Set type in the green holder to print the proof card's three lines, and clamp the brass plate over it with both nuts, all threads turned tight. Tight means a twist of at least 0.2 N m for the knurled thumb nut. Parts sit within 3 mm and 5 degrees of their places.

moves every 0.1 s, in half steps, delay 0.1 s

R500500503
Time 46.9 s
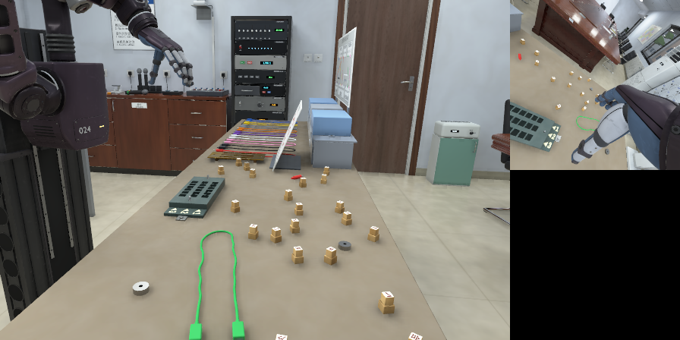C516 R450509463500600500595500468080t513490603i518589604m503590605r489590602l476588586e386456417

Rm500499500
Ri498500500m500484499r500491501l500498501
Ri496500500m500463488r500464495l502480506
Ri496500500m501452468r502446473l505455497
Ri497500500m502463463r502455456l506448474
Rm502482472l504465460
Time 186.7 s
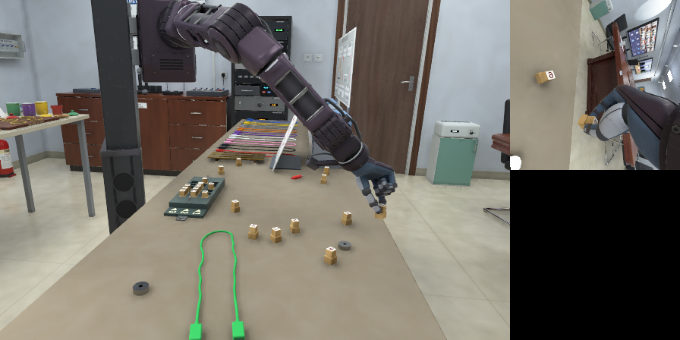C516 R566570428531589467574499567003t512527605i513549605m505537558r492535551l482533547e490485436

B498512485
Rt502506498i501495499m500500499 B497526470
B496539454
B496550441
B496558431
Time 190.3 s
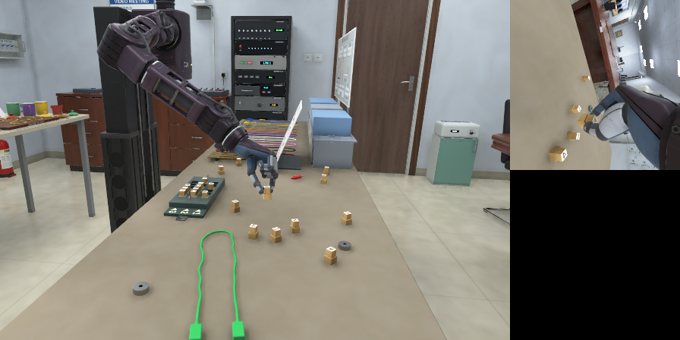C516 R505566445516586451599488511001t514528604i514548606m505537557r492535551l482533547e422490468

R440500626503514503500
R434504626503514506500
R429506623504514507500
R426508623505514509500t499506498i500494498r500500499l500500499
R423512620505512509500
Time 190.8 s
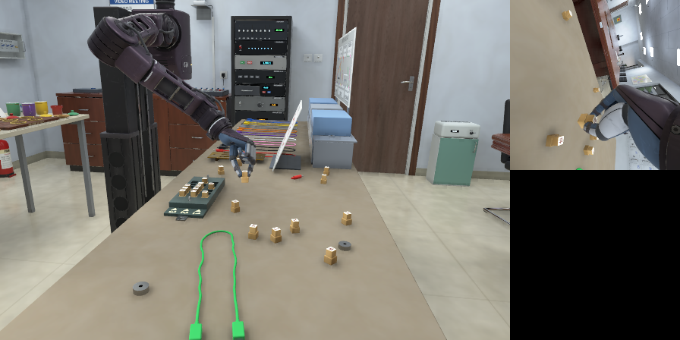C516 R491565474508587451600490499001t514528604i514548606m505537557r492535551l482533547e418488468

R425514613505512509500
R443512585t501505499
R462510557501506504500
R476508536501504504500
R479508530
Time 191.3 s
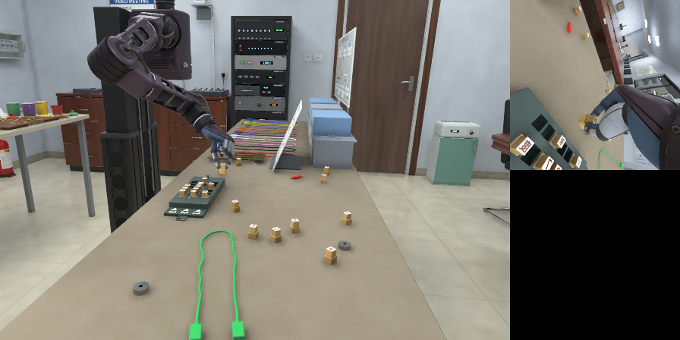C516 R476567497501589453599494491001t513528604i513548606m505537557r492535550l482533546e416499471

R483508538503500503500e475542520
R483510535501502501500e436570540
R479522527500506503500e421580554
R478536518e434566553
R488538514e460546539
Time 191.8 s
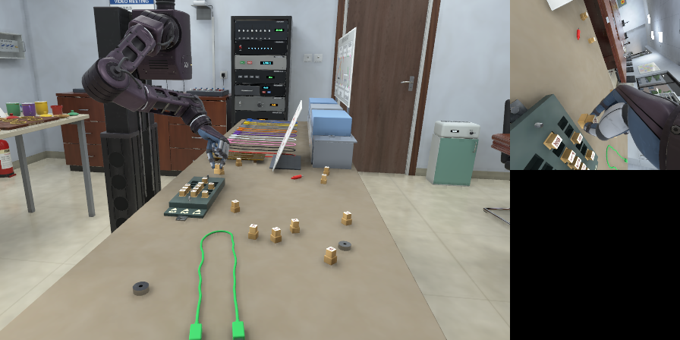C516 R472570504497589455599497488001t513528604i513548606m505537557r492535550l482533546e406511478

R497532508e478530526
R501518504e488514514
hold
hold
R501500501
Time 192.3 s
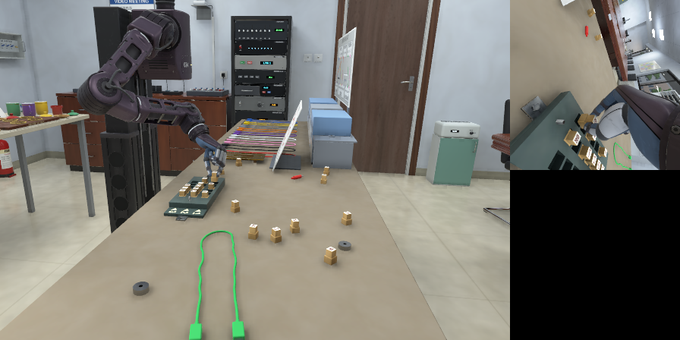C516 R470576505497589454599497487001t513528604i513548606m505537557r492535550l482533546e401518484

hold
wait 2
R501500501500502500500e493506507
Re493506507
Rt499505499i501495499
hold
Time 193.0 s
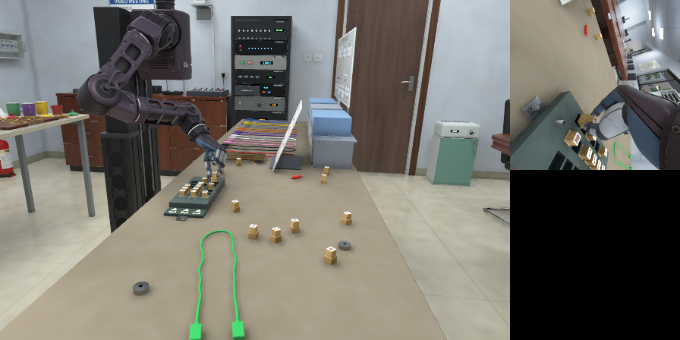C516 R470577505496589455599497486001t513528604i513548606m505537557r492535550l482533546e400519485

hold
hold
R501502501500498500500
R503506503499498499500e490504507
R503508503499498499500e485510514
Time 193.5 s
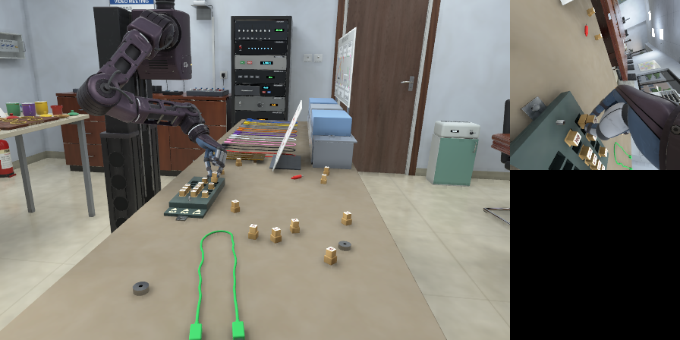C516 R470577505497589455599497487001t512528605i514548606m505537557r492535550l482533546e400519485

R500510503e482512516
R500512503t502505499e487510512
R501514501
R501514501
R501510501
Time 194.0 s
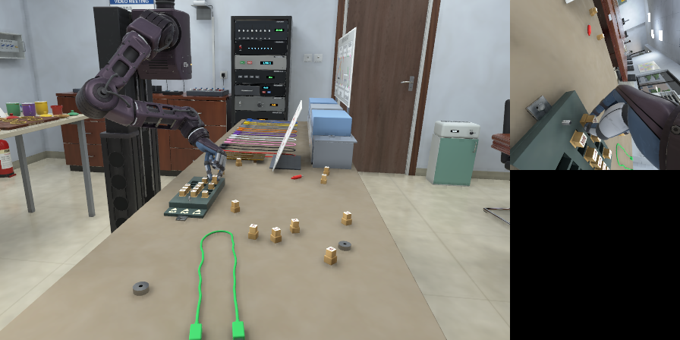C516 R470580506498589454599496487001t513528605i514548606m505537557r492535550l482533546e397521488

R501508501
hold
hold
hold
Rt500503499i500496499
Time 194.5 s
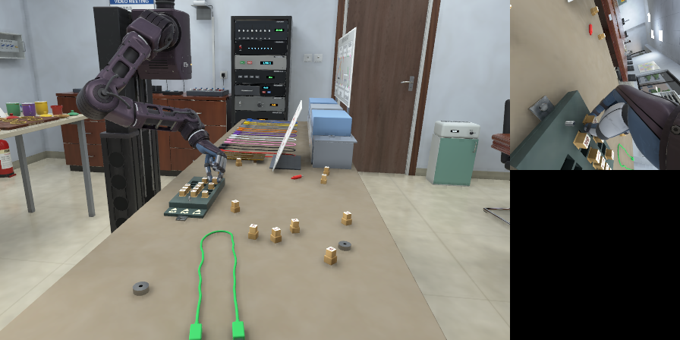C516 R470581506498589454599496487002t512528605i513549606m505537557r492535550l482533546e397522489

Rt501500500i500499500
Rt500498500i500501500
Rt500496500i500503499
Rt501492500i500508499m500500501r500500501l500500501
Rt501492499i500508498m500500502r500500502l501499502
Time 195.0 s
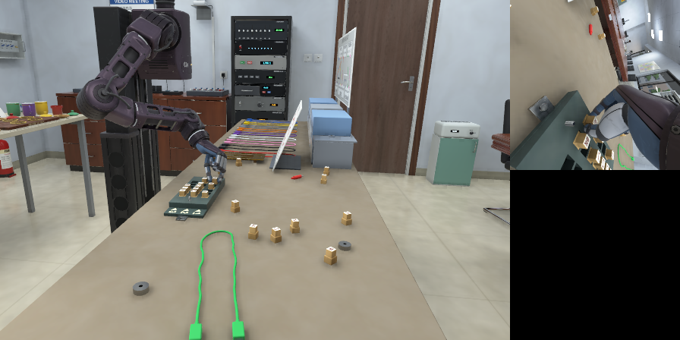C516 R470581506498589454599496487005t512526605i513552606m505537557r492535550l482533546e397522489

Rt501492499i500505499l501500503
R499500501t501493500i499500500m500500502r500500502l500500503
R497490503t501493501m500500502r500500502
R497474503t501493501e486496502
R498460507503488500500t501493502m500500502r500500502e483478488
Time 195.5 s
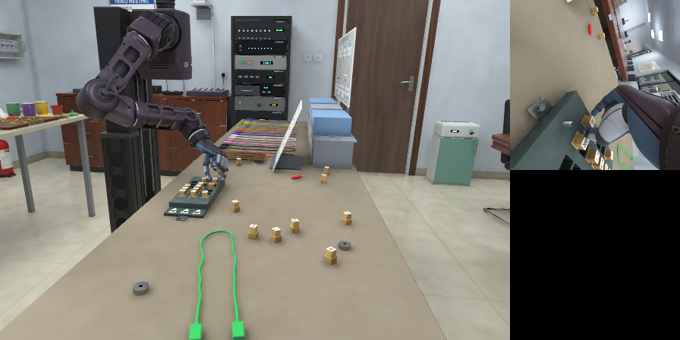C516 R470580505498589454599496488012t513522603i512557606m505537560r492534553l482533549e397522488

R498454515507466499500m500500502l501500501
R498458527511444500500t499503501i500499500
R499470537514430503500t499506500r500499501
R501480545517426506500
R501486551515424508500
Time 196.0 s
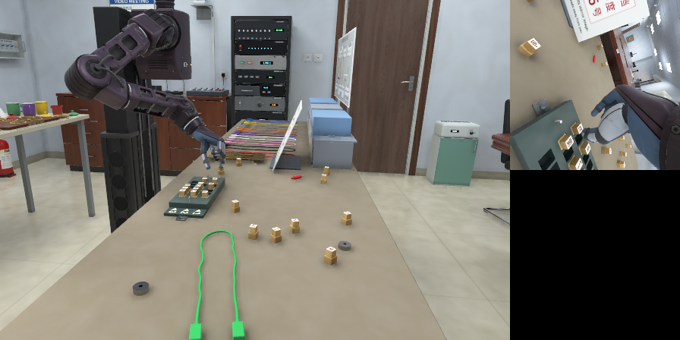C516 R470571511512592463597497524013t512520605i512556606m505536562r492534555l482533550e397508479

R501488554515426508500
R501490554514426509500
R502492547512434510500
R504494540510446510500
R504498531505456509500
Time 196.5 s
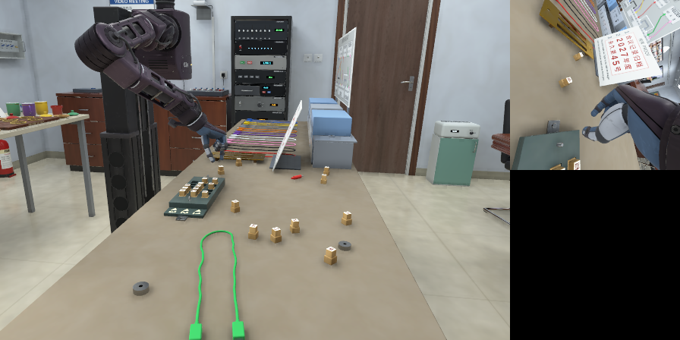C516 R470569523521596483568498573011t512522605i512556606m505536562r492533556l482533550e410491469

R503498527504464507500
R503498524504468507500
R503498524504470507500
R502500526504468507500
R502500526503466506500
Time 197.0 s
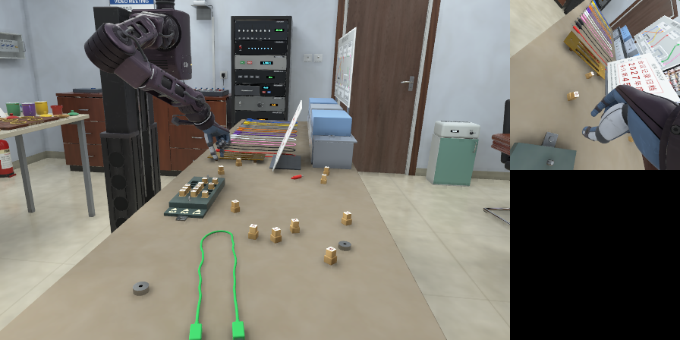C516 R471568529519598492545499589011t512522605i512556606m505536562r492533556l482533550e416491469

R502500528502464509500
R500500533501458510500
R501502540502450511500
R502502547501440513500
R502504550499432514500
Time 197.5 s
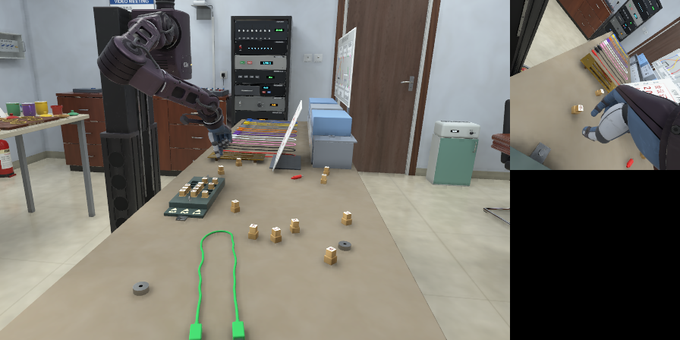C516 R471569537513599499512499599011t512522605i512556606m505536562r492533556l482533550e421498470

R505508550498426515500
R504514543495432515500
R504518531495444513500e568548538
R502520520495460510500
R500522508497478506500
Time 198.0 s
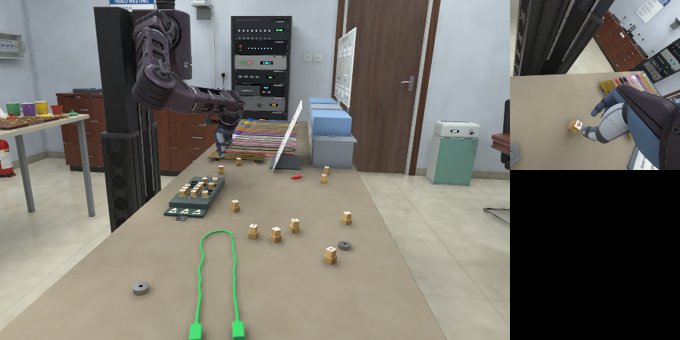C516 R471572546501600501460500592011t512522605i512556606m505536562r492533556l482533550e437514479

R498518504
hold
hold
hold
R499518501
R497534500
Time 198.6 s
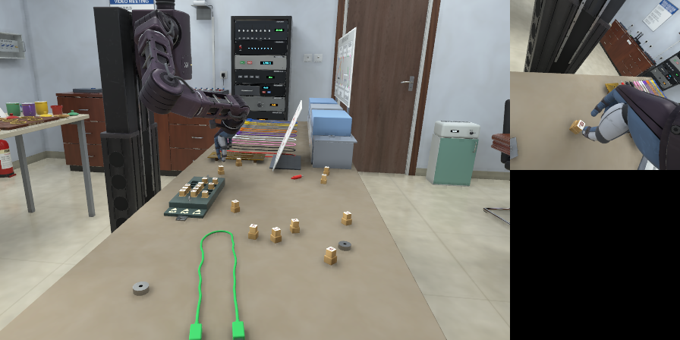C516 R471575547500600500454500589011t512522605i512556606m505536562r492533556l482533550e440516481

R496540498
R497534500
R497526500
R499518501
hold
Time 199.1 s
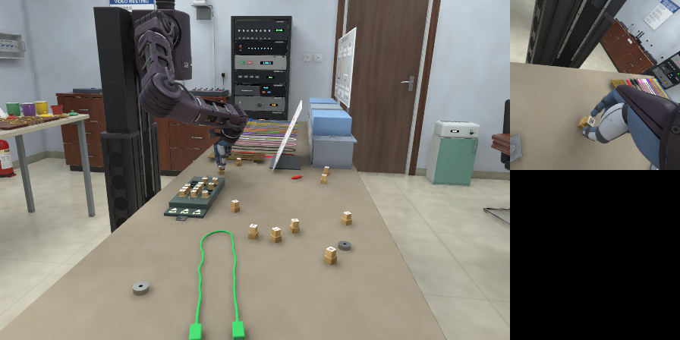C516 R471582546499600500455500589011t512522605i512556606m505536562r492533556l482533550e439519483

hold
R500500503
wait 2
Rt500506500i501493500
hold
Rt500506500i501493500
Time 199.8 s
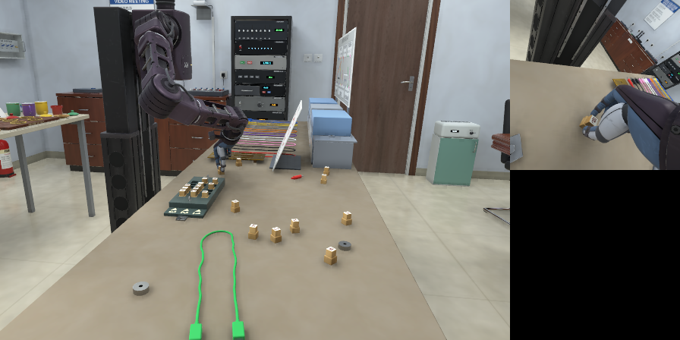C516 R470583546500600500455500589008t512524605i513554606m505536562r492533556l482533550e439519483

Rt500506500i500493500
Rt501505498i501495498r500500499l500500499
Rt501506498i501493497m500500498r500500498l500500498
R500490500m500500497r500500497
R500472503l500500498
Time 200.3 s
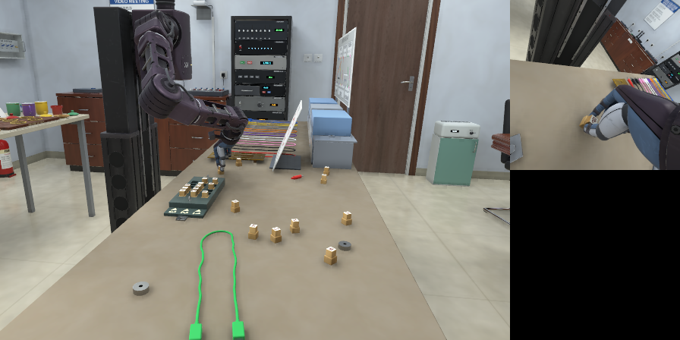C516 R470583546500600500455500589003t513527605i513550606m505537561r492533554l482533549e439519483

R499450499499508499500m500500497r500500498l500500498
R496430496500522500500
R492430483500542500500
R487450471503562500500m500500498r500501498l500501498
R482472457501574499500
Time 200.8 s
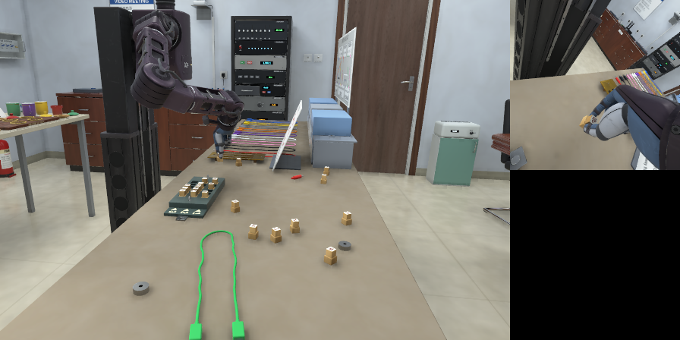C516 R470570544500600500471500596003t513527605i513550605m505537558r492533552l482533547e436513478

R479484451500580500500
R479488448500578500500
R481492453501574501500
R483494455501564499500
R486496464501552499500
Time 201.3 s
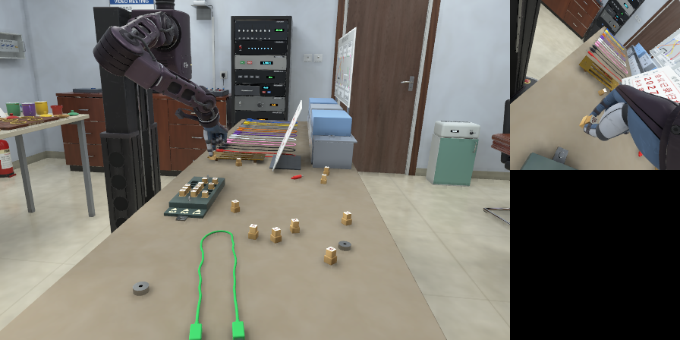C516 R465567532500600500533500594003t513527605i513550605m506537556r492534550l482534545e420493469

R488498473500542500500
R491498478500534500500
R492498483500528500500
R492498486500524500500
R493500487500524500500
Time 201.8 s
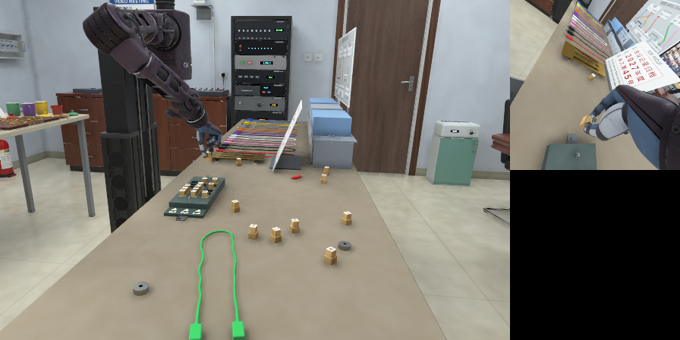C516 R462566526501600500560499580003t513527605i513550605m506537556r492534550l482534545e417481467

R495500486500522500500
R495500486500522500500
R495500486500522500500
R494500484500526500500
R494500481500530500500
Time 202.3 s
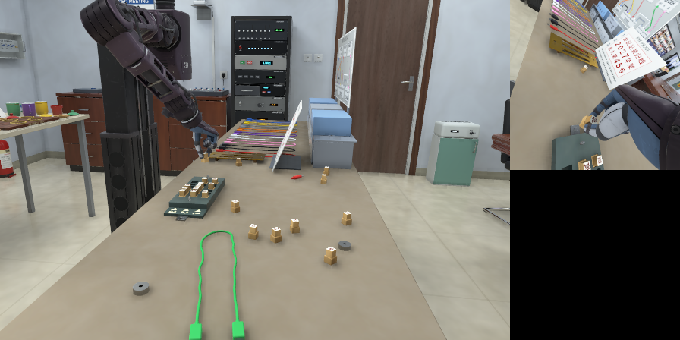C516 R461566522501600500574499568003t513527605i513550605m506537556r492534550l482534545e416477467

R491500478500534500500
R490502474500540500500
R489502467500550500500
R486506461501562499500
R485508457499570499500
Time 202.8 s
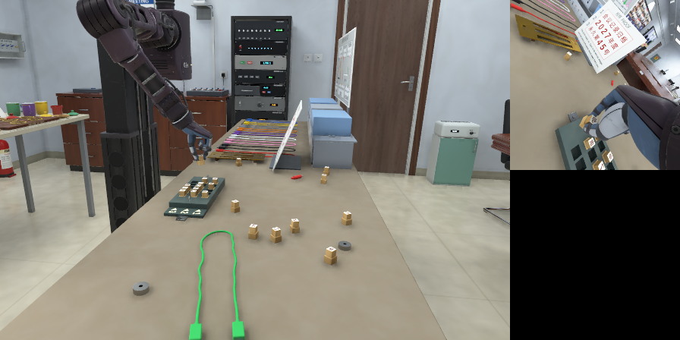C516 R458567515501600500592499540003t513527605i513550605m506537556r492534550l482534545e414473467

R482514457499576499500
R486524467500568500500
R491536478500552500500
R496542490500532500500
R499538499
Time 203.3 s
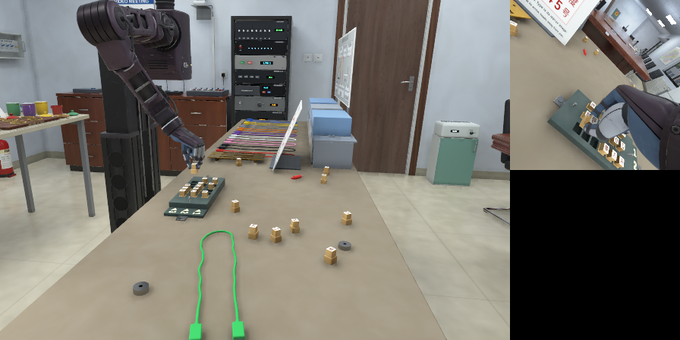C516 R455572507502600500599498489003t513527605i513550605m506537556r492534550l482534545e414478467

R500526503
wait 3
R501500501
hold
hold
R501502501499500501500
R504506502497498503500t500506498
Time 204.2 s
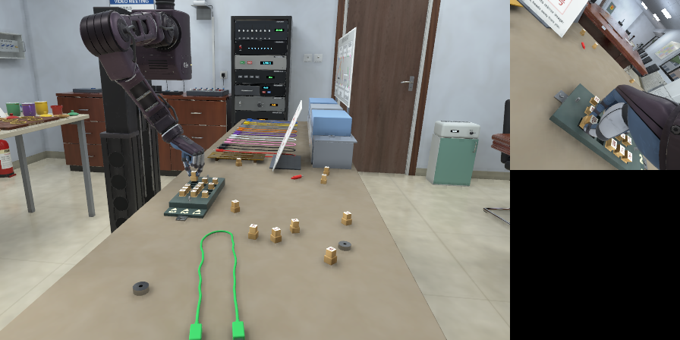C516 R455577507502600500599498486003t513527605i513550605m506537556r492534550l482534545e415483468

R504508502497496503500
R503510503
R501512501
R501512501
R501512501
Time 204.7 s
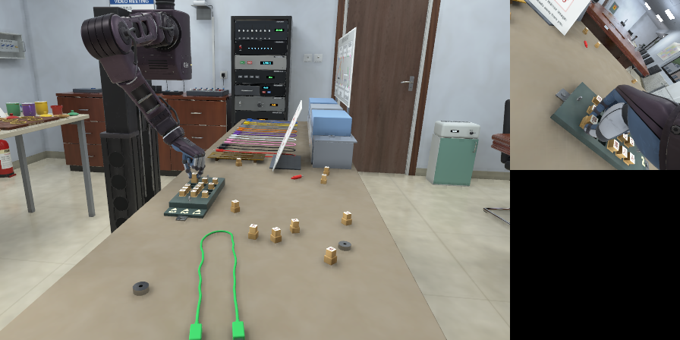C516 R455579507501600498599499488003t512527604i513550605m506537556r492534550l482534545e415485468

R501510501
R500508503
hold
hold
hold
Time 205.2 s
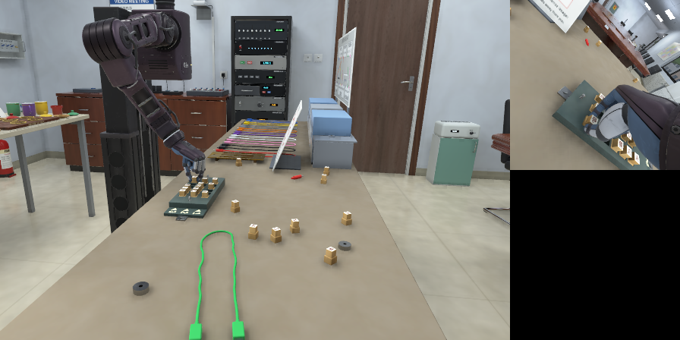C516 R455581507501600498599499488003t512527604i513550605m506537556r492534550l482534545e415487468

R501502501t500503499i500497499
Rt500499500i500499500
Rt500498500i500502500
Rt500496500i499505500
Rt500496500
hold
Rt500496500i500504500
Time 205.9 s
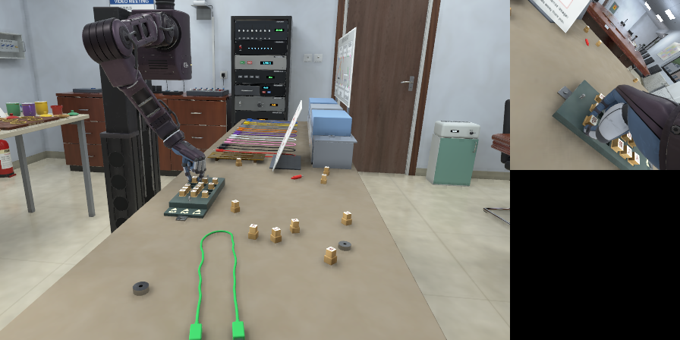C516 R455581507501600498599499488007t512525604i513552605m506537556r492534550l482534545e415487468

hold
R501490501t500496500
R501472501t500499501i499504501
R513452488497490500500t500501500i499504500m500500501r500500501l500500501
R533440462493472501500i500501500m500500502r500500502l500499502
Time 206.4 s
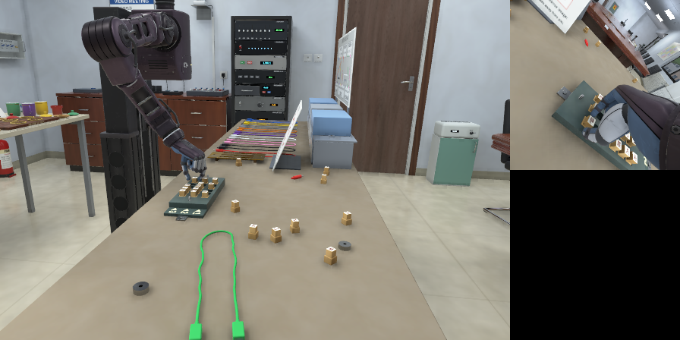C516 R455579507501600498599499488013t512520604i513556605m506537556r492534550l482534545e415486468

R555444433487458501500i500499500l500499503
R573460411484450501500m500500502r500500502l500499503
R582476400485446498500m500500502r500500502
R585486394486446497500
R583494396486448497500m500500502r500500502l501500501
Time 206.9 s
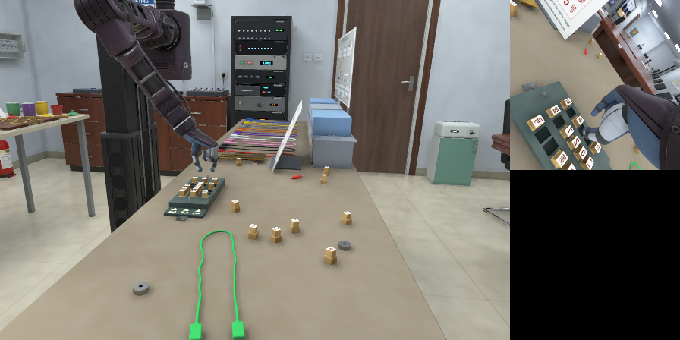C516 R468569490503599489598499520011t512522604i513556606m506537559r492534553l482533549e414470467

R582504400486448494500
R571514412486452494500m500500502
R558526433489458494500r500500501
R536532459493470495500m500500502
R518530481
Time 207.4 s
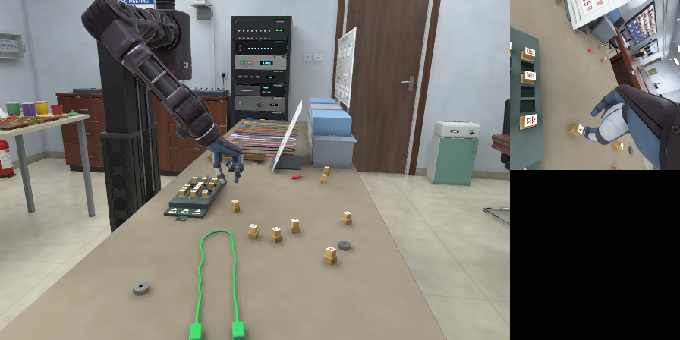C516 R485570467513598482582500557011t512522604i513556606m506536561r492534555l483533550e417478467

R504520496497494500500
R500510503
hold
hold
hold
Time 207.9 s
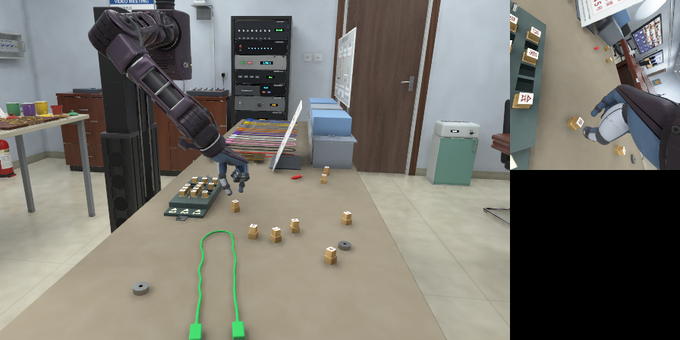C516 R487575465515597481577500563011t512522604i513556606m506536562r492534555l483533550e419484467

R500516503
R500532503
R498540504500500497500
R500534503
R500526503
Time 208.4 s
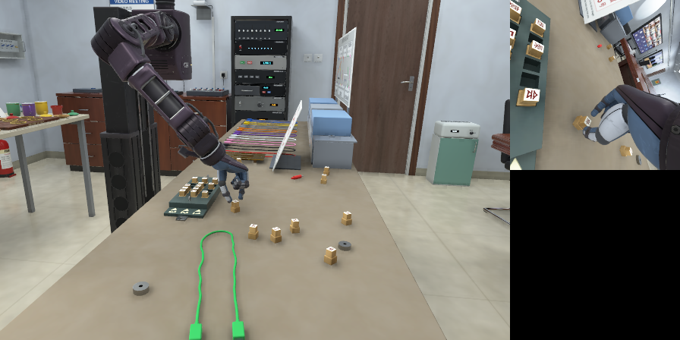C516 R487580465516597481577500563011t512522604i513556606m506536562r492534555l483533550e420488468

R500518503
hold
hold
hold
Rt501504501i501494500
hold
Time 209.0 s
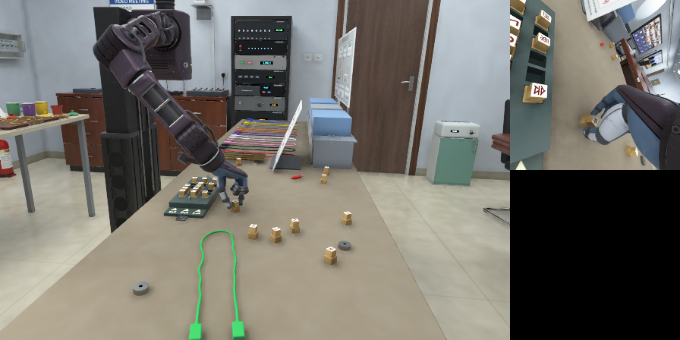C516 R487584465516597481577499563011t512522604i513556606m506536562r492534555l483533550e421492469

Rt500504500i500494500
Rt500506500i500494500
Rt500506500i500497500
Rt501505499i501495498m500500499
R501496501t501506498i501494497m500500498r500500498l500500498
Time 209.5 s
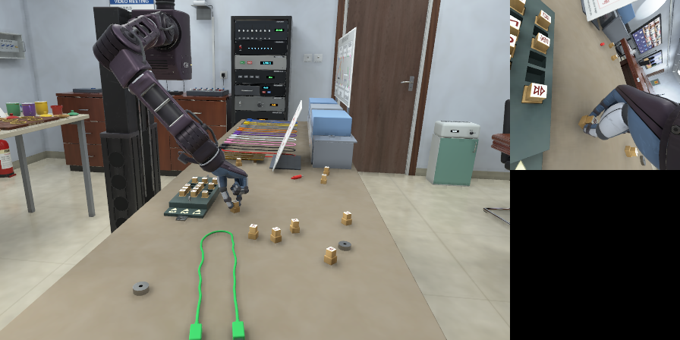C516 R487583465516597481577499563004t512527605i513550606m506536562r492534555l483533550e421492469

R501480501t501508497i502491497m500500497
R500458503500502500500t500509498r500500497
R492432512500510500500m500500497l500500498
R483420529500522500500
R468432551500536500500t501508498m500500498r499500498
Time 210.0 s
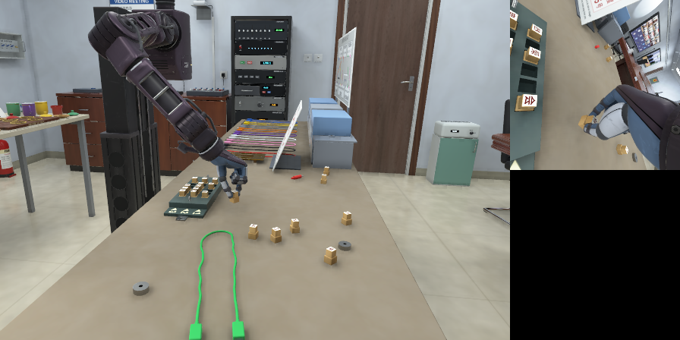C516 R486575466515597480580499560003t512527605i514549606m506537559r492534552l482533547e419485467

R455456569501544499500
R444478581501550499500
R444488584501550499500t502508498m500500499r500501499l500501499
R441496587501550499500
R441500584501548499500
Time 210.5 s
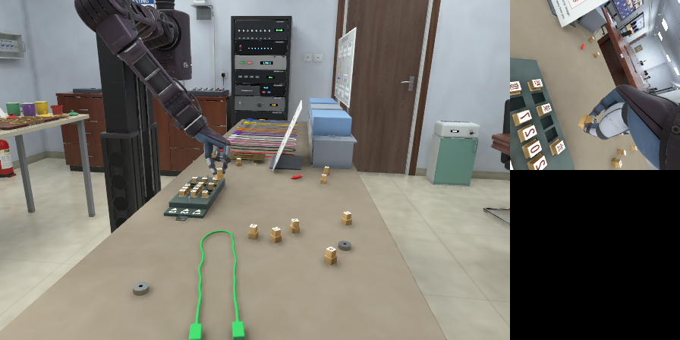C516 R474567483508597477596498527003t512527605i514550606m506537557r491534551l482534546e414470467

R444508581501548499500
R450516573500546500500
R464534555497538500500
R477546534497530500500
R489546515
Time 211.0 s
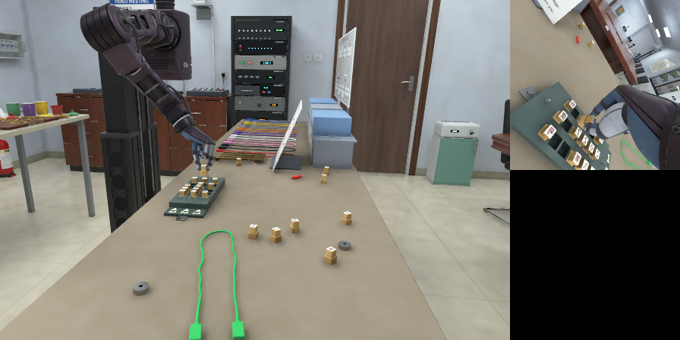C516 R463571499501597476600497491003t513527605i514549606m506537557r492535550l482534546e416481467

R495534507500506500500
R500518503
hold
R501502501
hold
hold
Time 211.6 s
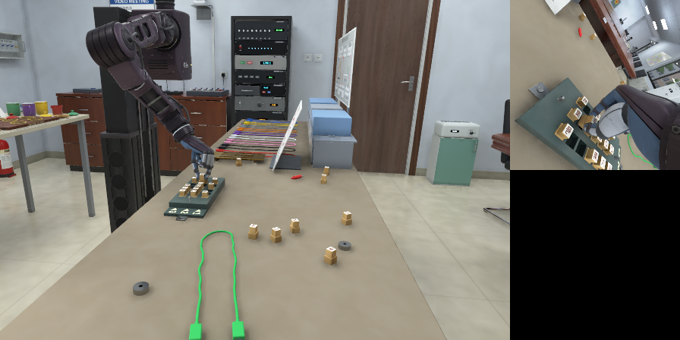C516 R462577500499597475599497486003t513527605i514549606m506537557r492535550l482534546e417490468

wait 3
R501500501499502501500
R503504503497504503500
R504506504496504501500
R503510503
R500512503e510508502
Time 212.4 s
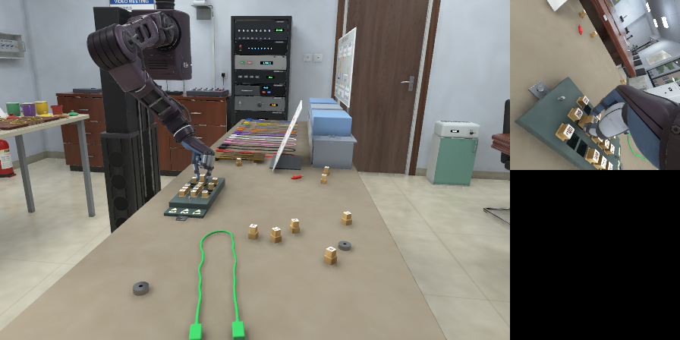C516 R462577500498597474599498484003t513527605i514549606m506537557r492535550l482534546e417491469

R500512503
R501512501
R501512501
R500508503
R500504503
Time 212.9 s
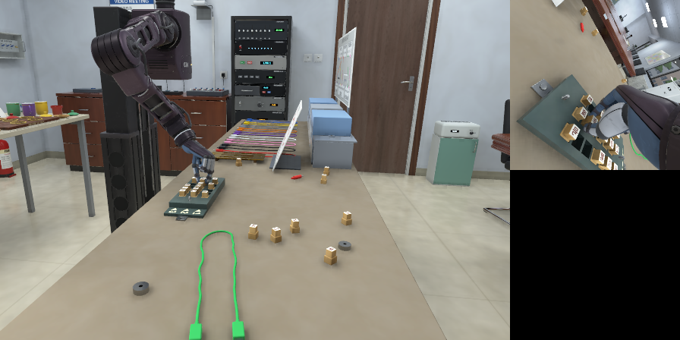C516 R462580500498596473599497484003t513527605i514549606m506537557r492535550l482534546e419493469

R501500501
Rt503508498i500492498
hold
hold
hold
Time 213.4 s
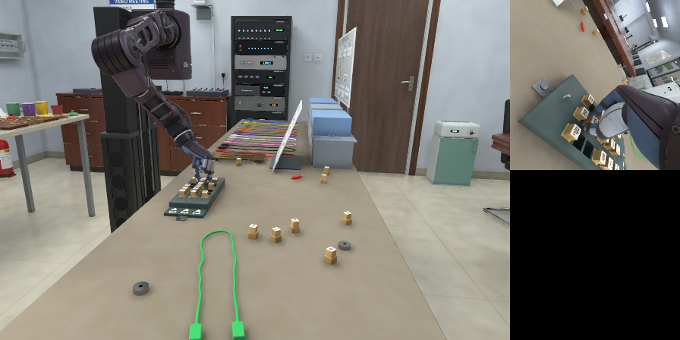C516 R462581501498596474599498484003t513527605i513550606m506537557r492535550l482534546e419494469

hold
Rt502506498i501494498
Rt500502500i500498500
Rt500499500i500501500
Rt500497500i500503500
Rt500495499i499505499
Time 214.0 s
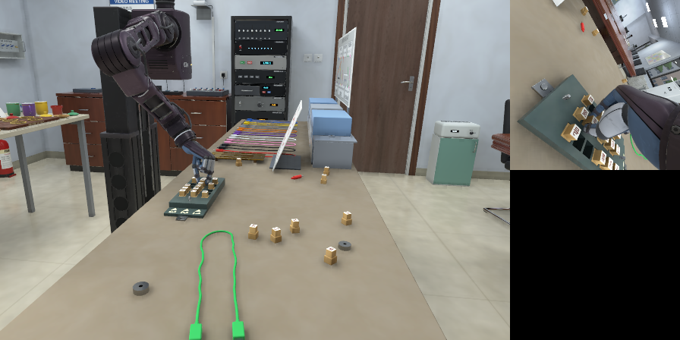C516 R462581501498596474599498484004t513526605i513550607m506537557r492535550l482534546e419494469

Rt500493499i499508499m500500502r500500502l500500501
Ri499505499m500500504
Rt500499500i500502500r500500503
R500496503t500502500m499499503l500500501
R500480503m499500502l500500501
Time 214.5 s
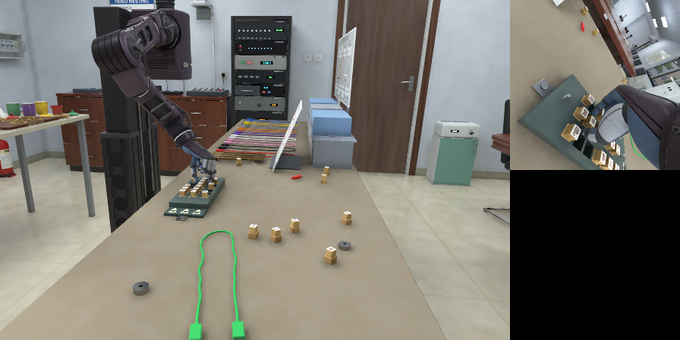C516 R462581500498596474599498484014t512520604i512557605m506536560r492535552l482534546e419494469

R504462502503504500500r500500502l500500501
R535446503513514499500m500501501l500500501
R568442506524524497500l500500501
R604450510531532493500r500499501l500500501
R621466510534536490500
